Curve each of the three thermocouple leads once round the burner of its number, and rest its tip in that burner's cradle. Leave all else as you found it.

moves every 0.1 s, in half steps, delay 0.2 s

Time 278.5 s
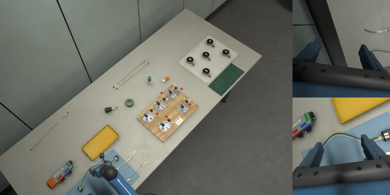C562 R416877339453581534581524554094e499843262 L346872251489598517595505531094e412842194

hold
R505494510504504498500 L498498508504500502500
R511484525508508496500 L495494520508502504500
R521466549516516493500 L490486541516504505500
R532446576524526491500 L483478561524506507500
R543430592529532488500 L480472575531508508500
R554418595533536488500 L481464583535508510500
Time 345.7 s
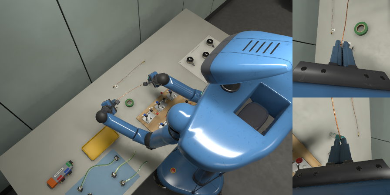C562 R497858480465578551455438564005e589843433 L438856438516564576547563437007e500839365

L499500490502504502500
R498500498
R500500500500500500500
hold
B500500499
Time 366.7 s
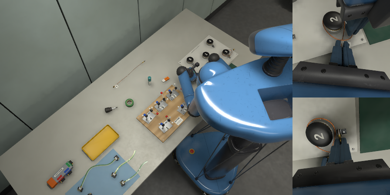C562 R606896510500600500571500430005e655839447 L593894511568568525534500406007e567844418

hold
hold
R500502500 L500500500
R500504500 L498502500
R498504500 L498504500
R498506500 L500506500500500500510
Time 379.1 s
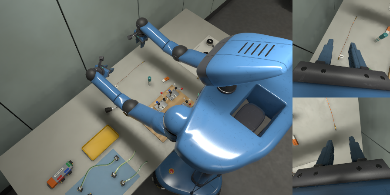C562 R479843547489599512435484574040e543792485 L429840495530568567588509452040e471805402

R502548500e500542500 L500548500e500540500
R502544500e500540500 L502544500e500540500
R500538500e500538500 L502538500e500538500
R500536500e500538500 L500536500e500538500
R500538500e500538500 L500538498e500540500
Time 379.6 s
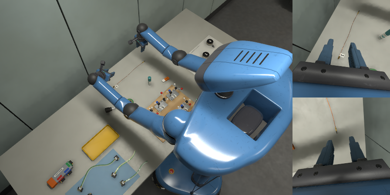C562 R479855548490599512435484574040e543803485 L429853495530568567588509452040e471816402

R500536500e500538500 L500536498e500540500
R500538500e500540500 L500538500e500538500
R500536498e500540500 L500538500e500538500
R502536498e500538500 L502536500e500538500
R500534500e500536500 L502534500e500536500
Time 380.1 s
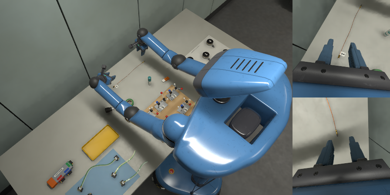C562 R479866548489599512435484574040e543814485 L429863495530568567588509452040e471827402

R500536500e500536500 L502536500e500538500
R500538500e500538500 L500538500e500538500
R502538500e500540500 L500538498e500538500
R502534500e500538500 L500534498e500536500
R500532500e500534500 L500532500e500536500
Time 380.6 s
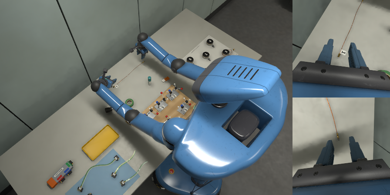C562 R479876548489599512435484574040e543824485 L429874495530568567588509452040e471838402

R500536498e498536500 L500536500e500536500
R500536498e500538500 L500536500e500538500
R500536500e500538500 L500536500e500538500
R500532500e500536500 L500532500e500538500
R500522500e498534502 L502522500e500536500
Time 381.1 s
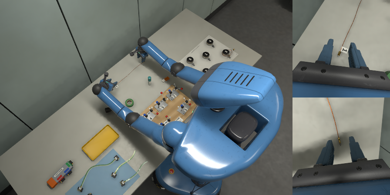C562 R479886547489599512435484574040e543835485 L429884495530568567588509452040e471848402

R502510500e500520500 L502510498e498524500
hold
hold
hold
R500502500 L500502500
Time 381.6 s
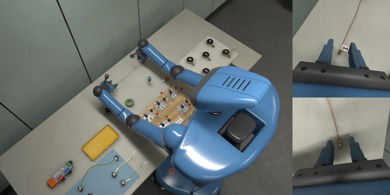C562 R479891548489599512435484574040e543841486 L429889495530568567588509452040e471855402

hold
R500504500500500500477 L500504502500500500477
R502510500500498500500 L502508502
R502518500 L504514500
R502524500500498500500 L504522500500498500500
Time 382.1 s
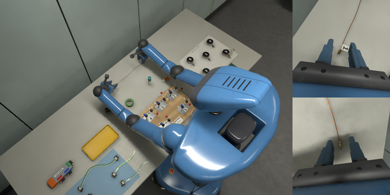C562 R479892548489599512435484574040e543841486 L429890495530568567588509452040e471855402

R502524500 L502524502
R502520500 L502522502
R502514500 L502516500
R500510500 L500514498
R500506500 L500508500
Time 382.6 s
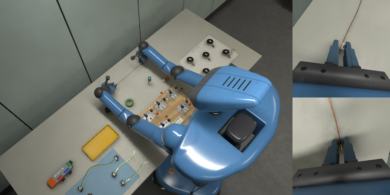C562 R480898548489599512434484573017e544842485 L430895495529568567588509453017e472856402

hold
hold
R500508500500500500484 L500504500500500500483
hold
hold
hold
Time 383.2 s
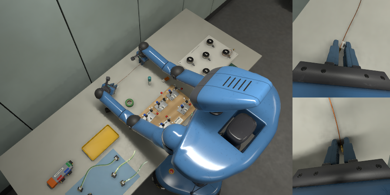C562 R480899548489599512434484573017e544842485 L430897495529568568588509453017e472856402

hold
hold
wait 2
R498506502500500500500 L498502502
hold
hold
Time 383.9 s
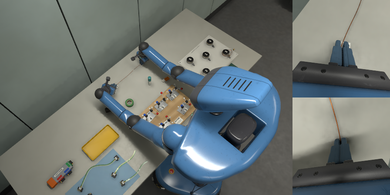C562 R480899547489599512434484573005e544842485 L430897495529568568588509453007e472856402

R498502502 L498500502
R498496502e500490500 L498494502e500492500
R498484502e500478500 L500482500e500480500
R500468500e500466500 L502468500e500468500
R502458498e500460500 L502458498e500460500
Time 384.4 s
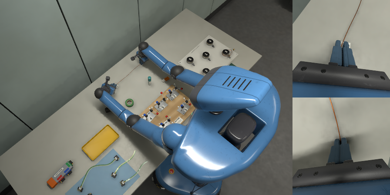C562 R480898548490599511434485573005e544842485 L429896495529568567588509453007e472855402

R502450500e500456500 L502450498e500456500
R502444500e500456500 L500444500e500456500
R500448500e500456500 L500448500e500456500
R500454500e500456500 L500454500e500456500
R500456500e500456500 L500456500e500458500
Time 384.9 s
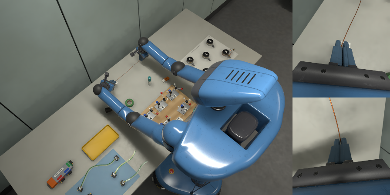C562 R480885548489599512434484573005e544831485 L430883495529568568588509453007e472844402

R500456500e500458500 L500456500e500458500
R502460500e500460500 L500460498e500460500
R502460500e500460500 L500460498e500460500
R500458500e500460500 L500458500e500460500
R500460500e500460500 L500460500e500460500
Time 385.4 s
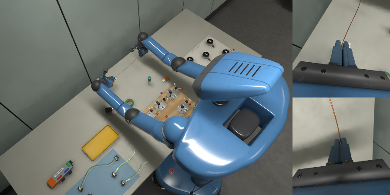C562 R480873548489599512434484573005e544819486 L430871495529568567588509453007e472833402

R500460498e500460500 L500460498e500460500
R502458498e500460500 L500460498e500458500
R502458500e500458500 L500460500e500458500
R502458500e500458500 L502458500e500458500
R500458500e500456500 L502456500e500458500
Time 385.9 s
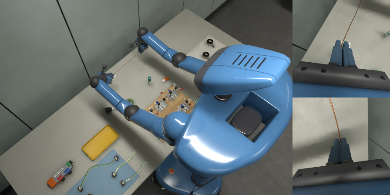C562 R480862548489599512434484573005e544808485 L430860495529568567588509453007e472821402

R500458500e500456500 L500458500e500458500
R500456500e500458500 L500458498e500458500
R500458500e500458500 L500458498e500458500
R500466500e500458500 L500464500e500458500
R502476500e500466500 L500474500e500464500
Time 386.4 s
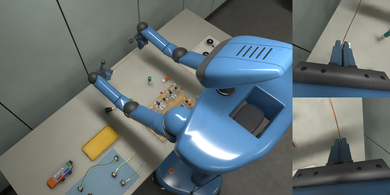C562 R480850548489599512434484573005e544796486 L430848495529568567588509453007e472810402

R502486500e500482500 L500486500e500480500
hold
R500498500
hold
hold
